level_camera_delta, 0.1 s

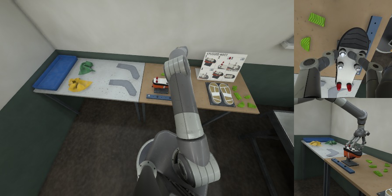R 256 756 664, 0 100 0, -2 0 -100, 21, tips 0 -22 174, 30 126 155, 0 22 175, -30 126 155. Camera 934, 0 87 50, 100 0 0

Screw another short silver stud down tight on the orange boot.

R500500499500500500509t500494500m500503501
